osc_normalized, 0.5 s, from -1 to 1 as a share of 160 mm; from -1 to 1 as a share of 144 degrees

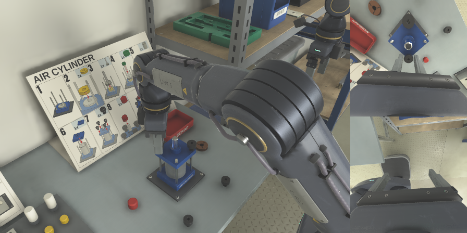R 329 -235 207, 0 0 -100, 0 -100 0, 110. L 531 224 135, 0 0 -100, -64 77 0, 30. Base. Camera 141 588 650, 53 -58 -62, -74 -67 -1

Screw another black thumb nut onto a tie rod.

[0.000, 0.000, 0.000, 0.000, 0.000, 0.000, -1.00, -0.042, 0.018, 0.189, 0.000, 0.001, 0.028, 0.46, 0.000, 0.000, 0.000]
